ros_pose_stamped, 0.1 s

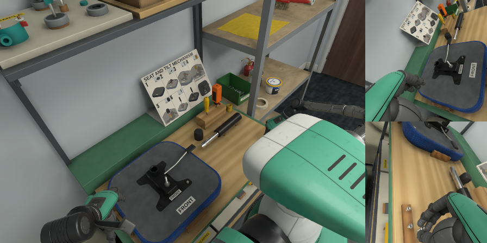R 304 -482 83, -2 0 -100, 58 81 -1, 2, tips 15 38 124, 24 55 125, 7 54 125, -10 41 58, -21 41 53. L 342 338 418, 1 0 -100, -70 71 -1, 96, tips 15 12 123, 21 -106 124, 4 -106 125, -13 -107 122, -28 -104 102. Base. Camera -8 368 1027, 55 -46 -69, -69 -72 -8
right_pose: {position: {x: 0.3035, y: -0.4817, z: 0.0831}, orientation: {x: -0.305, y: -0.952, z: 0.003, w: 0.008}}
right_gripper: {position: 0.0023}
right_thumb: {thumb_x: 0.0153, thumb_y: 0.0375, thumb_z: 0.1243}
right_index: {index_x: 0.0237, index_y: 0.0554, index_z: 0.1253}
right_middle: {middle_x: 0.0065, middle_y: 0.0544, middle_z: 0.1254}
right_ring: {ring_x: -0.0097, ring_y: 0.0410, ring_z: 0.0585}
right_little: {little_x: -0.0214, little_y: 0.0405, little_z: 0.0527}
left_pose: {position: {x: 0.3425, y: 0.3378, z: 0.4185}, orientation: {x: -0.380, y: 0.925, z: -0.003, w: 0.004}}
left_gripper: {position: 0.0960}
left_thumb: {thumb_x: 0.0151, thumb_y: 0.0120, thumb_z: 0.1231}
left_index: {index_x: 0.0211, index_y: -0.1057, index_z: 0.1242}
left_middle: {middle_x: 0.0040, middle_y: -0.1062, middle_z: 0.1253}
left_ring: {ring_x: -0.0125, ring_y: -0.1069, ring_z: 0.1215}
left_little: {little_x: -0.0281, little_y: -0.1044, little_z: 0.1022}
base: {forward: 0.0000, left: 0.0000, turn_left: 0.000}

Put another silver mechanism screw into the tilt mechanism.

right_pose: {position: {x: 0.3152, y: -0.4302, z: 0.0942}, orientation: {x: -0.305, y: -0.952, z: 0.002, w: 0.008}}
right_gripper: {position: 0.0000}
right_thumb: {thumb_x: 0.0148, thumb_y: 0.0431, thumb_z: 0.1225}
right_index: {index_x: 0.0227, index_y: 0.0534, index_z: 0.1243}
right_middle: {middle_x: 0.0065, middle_y: 0.0524, middle_z: 0.1244}
right_ring: {ring_x: -0.0097, ring_y: 0.0420, ring_z: 0.0595}
right_little: {little_x: -0.0209, little_y: 0.0399, little_z: 0.0531}
left_pose: {position: {x: 0.3431, y: 0.3383, z: 0.4181}, orientation: {x: -0.380, y: 0.925, z: -0.003, w: 0.004}}
base: {forward: 0.0001, left: 0.0001, turn_left: 0.000}
